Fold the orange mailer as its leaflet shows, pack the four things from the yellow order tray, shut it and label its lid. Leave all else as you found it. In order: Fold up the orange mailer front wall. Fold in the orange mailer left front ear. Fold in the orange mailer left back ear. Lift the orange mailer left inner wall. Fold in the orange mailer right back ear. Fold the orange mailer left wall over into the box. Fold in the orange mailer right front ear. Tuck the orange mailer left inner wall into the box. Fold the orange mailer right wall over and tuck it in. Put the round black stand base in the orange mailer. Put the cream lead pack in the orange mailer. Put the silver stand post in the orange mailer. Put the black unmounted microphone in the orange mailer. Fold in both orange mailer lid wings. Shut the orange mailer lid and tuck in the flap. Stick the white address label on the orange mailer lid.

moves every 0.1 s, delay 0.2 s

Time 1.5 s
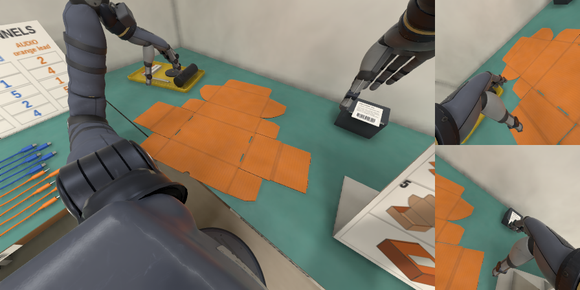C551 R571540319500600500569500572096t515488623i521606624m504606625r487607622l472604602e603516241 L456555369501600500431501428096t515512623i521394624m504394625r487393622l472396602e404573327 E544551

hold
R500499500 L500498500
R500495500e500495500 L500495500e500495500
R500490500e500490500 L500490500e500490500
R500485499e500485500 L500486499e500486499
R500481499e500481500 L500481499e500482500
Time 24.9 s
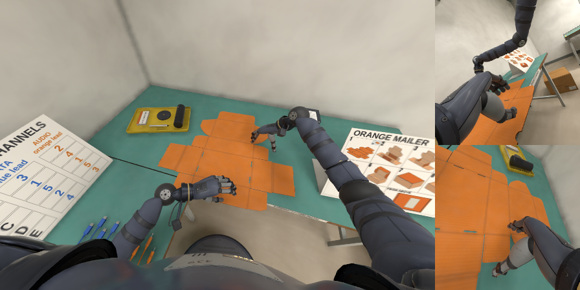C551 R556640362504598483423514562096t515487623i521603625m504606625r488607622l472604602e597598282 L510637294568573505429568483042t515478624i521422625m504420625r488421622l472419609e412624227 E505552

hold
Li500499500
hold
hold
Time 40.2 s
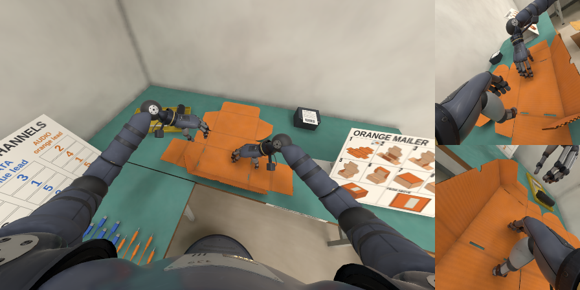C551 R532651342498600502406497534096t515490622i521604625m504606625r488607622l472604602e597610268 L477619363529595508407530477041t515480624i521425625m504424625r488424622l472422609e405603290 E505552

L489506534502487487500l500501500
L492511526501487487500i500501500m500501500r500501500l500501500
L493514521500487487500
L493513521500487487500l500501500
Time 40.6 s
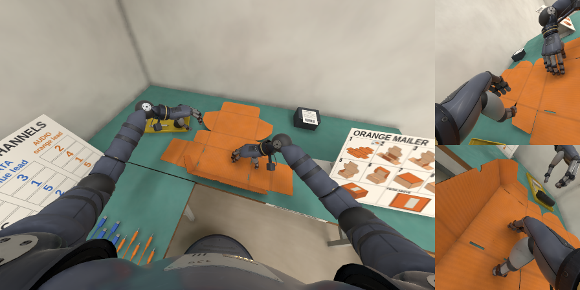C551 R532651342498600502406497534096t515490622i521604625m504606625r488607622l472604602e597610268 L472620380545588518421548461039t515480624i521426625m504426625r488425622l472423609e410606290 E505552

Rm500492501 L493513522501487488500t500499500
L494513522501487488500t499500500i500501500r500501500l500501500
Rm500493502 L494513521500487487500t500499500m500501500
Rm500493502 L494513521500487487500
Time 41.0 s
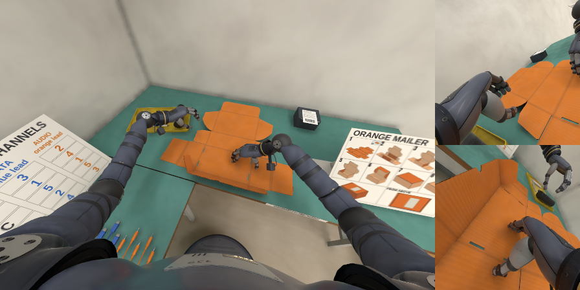C551 R532651342498600502406497534096t515490622i521604625m504606625r488607622l472604602e597610268 L469625390557578528441562448038t515480624i521427625m504427625r488426622l472424609e416610289 E505552

L494513522500487487500t500495500i500503500m500502500
L495515521500487488500t500499500i500501500m500501500
L497527514500491492500i500499500
L500536507500496496500m500499500
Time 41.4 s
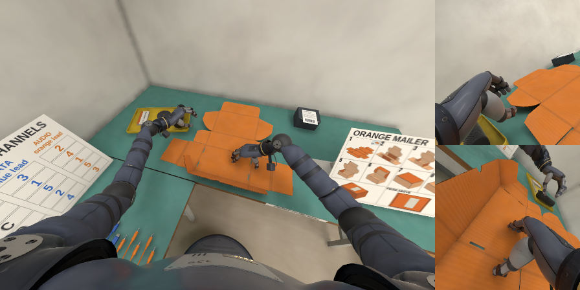C551 R532651342498600502406497534096t515490622i521604625m504606625r488607622l472604602e597610268 L466630399565565539466571438034t515477624i521429625m504428625r488427622l472425609e425613290 E505552

L501526503501498498500i500499500
hold
L500501500500500501500
hold
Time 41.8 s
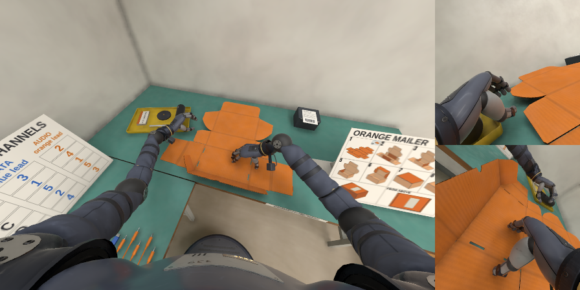C551 R532651342498600502406497534096t515490622i521604625m504606625r488607622l472604602e597610268 L466641402566560544475573437036t515478624i521427625m504427625r488427622l472425609e431612292 E505552

hold
hold
hold
L500501501
Rm500494501 L500502502
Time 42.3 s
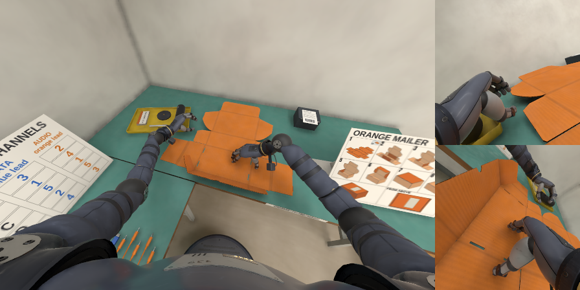C551 R532651342498600502406497534096t515490622i521604625m504606625r488607622l472604602e597610268 L466641402566561544474573437036t515478624i521427625m504427625r488427622l472425609e430612292 E505552

hold
hold
Rm500494502
hold
Rt500503501
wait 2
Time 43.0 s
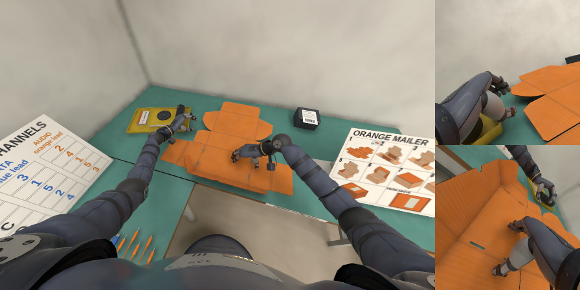C551 R532651342498600502406497534096t515490623i521604625m504606625r488607622l472604602e597610268 L466642402566561544474573437036t515478624i521427625m504427625r488427622l472425609e431612292 E505552

hold
hold
hold
Rm500495501
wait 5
Rt501502501
Rm501495501 L501506501
Rt501502500 L503517500
L509519499
L517511497
Rt500503501m500496501 L518500494500501502500
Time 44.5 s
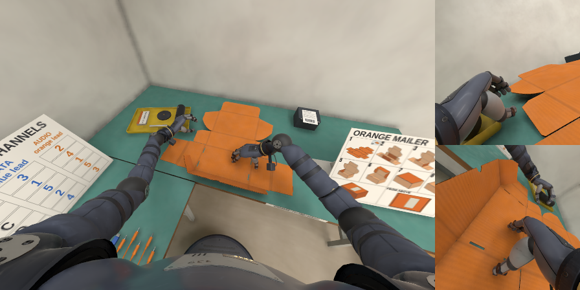C551 R532651342498600502406497534096t515490623i521604625m504606625r488607622l472604602e597610268 L466646402566561544474573436036t515478624i521427625m504427625r488427622l472425609e433611294 E505552

L514489492500504505500
L511483491501508508500
L511485492501511511500
L512489493501512513500
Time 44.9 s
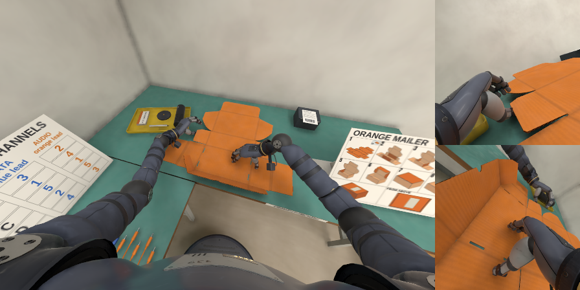C551 R532651342498600502406497534096t515490623i521604625m504606625r488607622l472604602e597610268 L473644399565564541468572438036t513479624i521427625m504427625r488427622l472425609e432614290 E505552

L512491494501512513500t504501501
L513493494501513513500t505501501
L513494493501513514500
Rm500497501 L513493494502512514500t504499500
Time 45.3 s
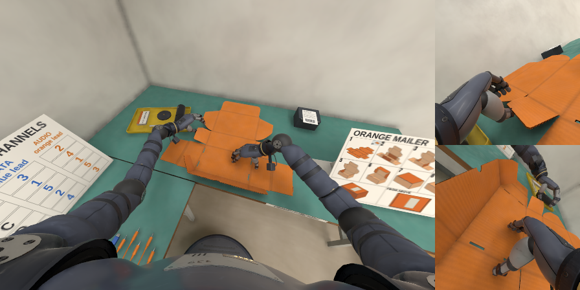C551 R533651342498600502406497534096t515490623i521604625m504606625r488607622l472604602e597610268 L477639395558575532444565448037t513479624i521427625m504427625r488427622l472425609e428611293 E505552

Rt500502500 L512494494502512514500t503499500
L512495494501513513500
L512496494501513513500
Rt501503501 L512497494502512514500t501499500
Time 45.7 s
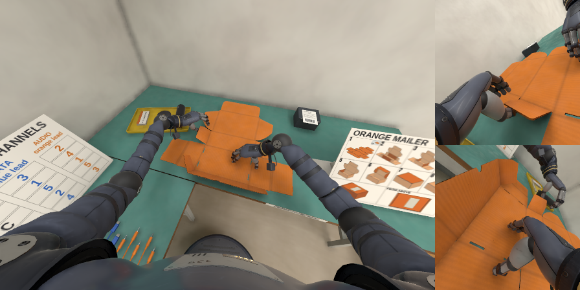C551 R533651342498600502406497534096t515490623i521604625m504606625r488607622l472604602e597610268 L482637392546586524423552463037t516479625i521427625m504427625r488427622l472425609e426606298 E505552

L512497493502512514500
L513498493501513514500
L514500493501513513500t501498499
L514501493501512513500t500498499
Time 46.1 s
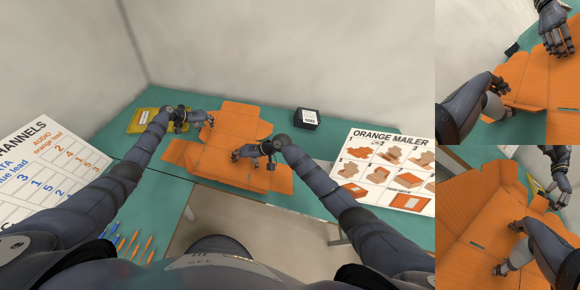C551 R533651342498600502406498534096t515490623i521604625m504606625r488607622l472604602e597610268 L487636388531593519408534480038t516480625i521427625m504427625r488427622l472425609e428600303 E505552

L513502493501512514500
Rt500502500 L515503493501511513500
L522506493501509509500t501498500
L522496494501506506500t501501500i500498500m500498500r500498500l500498500e510492507
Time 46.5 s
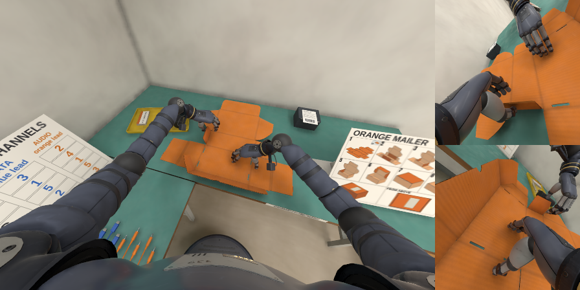C551 R533651342498600502406498534096t516490623i521604625m504606625r488607622l472604602e597610268 L492636385514598517401514499037t515479624i521427625m504427625r488427622l472425609e432595308 E505552

Rt500503501 L513472497
L494460496499498498500t501501500i500498500r500498500l500498500
L472475488498492493500m500499500
R502506500m499496502 L457490482497488489500t500501500i500499500r500499500
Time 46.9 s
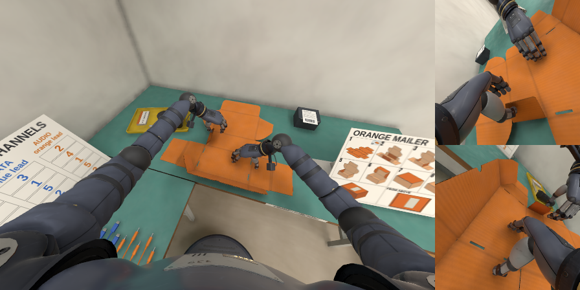C551 R532651342498600502406498534096t516490623i521604625m504607625r488607622l472604602e597610268 L498629382508598518400507506040t516481624i521426625m504426625r488425622l472423609e432592310 E505552

R501503502499501500500 L453495479496487487500t499501500
R501499505499503500500 L454495479497487487500m500499500l500499500
R502496506499503499500t500501500m499497501 L454495480497487488500t499501500
R502493507499503499500t500499500 L454495480497487488500i500499500r500499500
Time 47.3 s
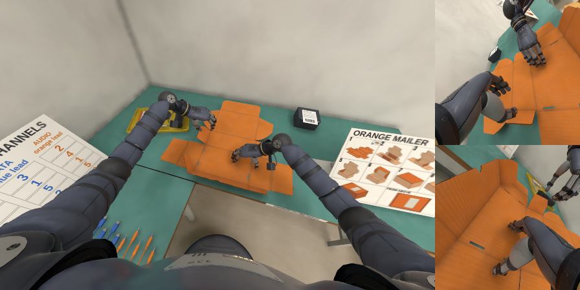C551 R533651342498600502406497535096t516492623i521604625m505605626r488607622l472604602e597610268 L481623374521596516403523489042t516481624i521425625m504425625r488424622l472423609e412602296 E505552

R500491506500503500500t500496500m500502499 L454495478497487488500
R500492504t500496500m500503499 L456497477497487488500t500501500i500499500m500499500r500499500l500499500
R500496502 L462501476499487488500
L469508475502487489500t500502500i500498500m500498500r500498500l500498500
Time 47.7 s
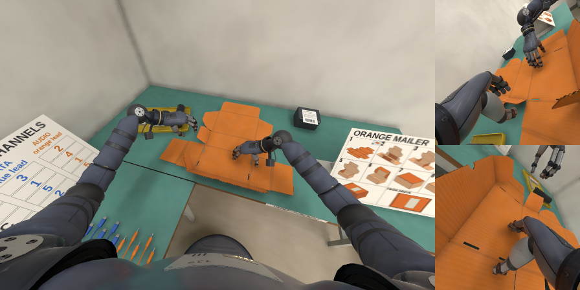C552 R533648345498600501408498539096t515489623i521604625m504604626r488607622l472604602e596609270 L461620365535592518413539469043t515482624i521424625m504424626r488423622l472422609e396606277 E505552

L475514473505488490500i500499500
L479517472506488490500t500502500i500498500m500498500r500498500l500498500
L481518472507487490500
L483520475507487490500t500502500i500498500m500498500r500498500l500498500
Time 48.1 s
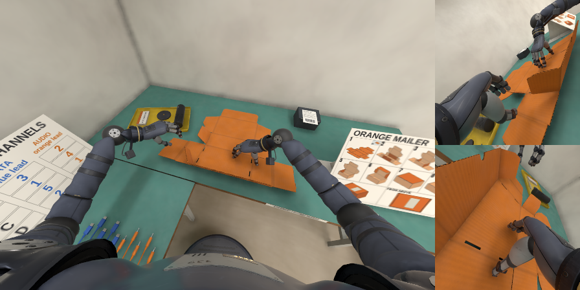C552 R533648345498600501408498539096t516488623i521604625m503606626r488607622l472604602e596608270 L448624354545584530429554456047t515484624i521423625m504422626r488422622l472420609e391612252 E505552

L485523479507487491500t500502500
L489527485508487491500t500503500i500497500m500498500r500497500l500498500
L493530492508487491500i500498500r500498500
L497526496507490493500
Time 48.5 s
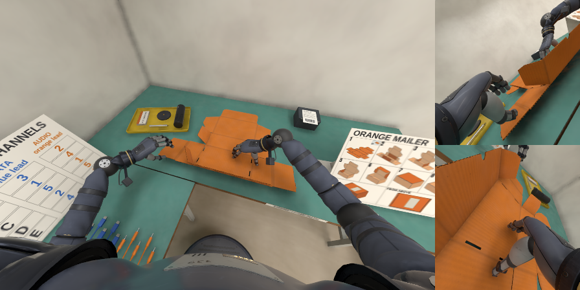C552 R533648345498600501408498539096t515488623i521604625m503606626r488607622l472604602e596609270 L441633344549572548448569450051t515486624i521421625m504420626r488420622l472418609e403620231 E505552

L500514499
L501504500501499500500
Rt500499500
hold
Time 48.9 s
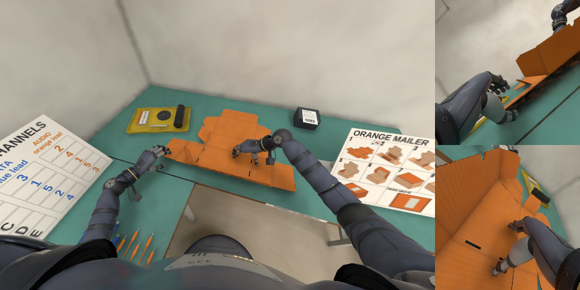C552 R533648345498600501408498539096t515488623i521604625m503606626r488607622l472604602e596609270 L439641343548564560460577450054t515487624i521419625m504419626r488418622l472417609e413625227 E505552

hold
hold
L500499500
hold
hold
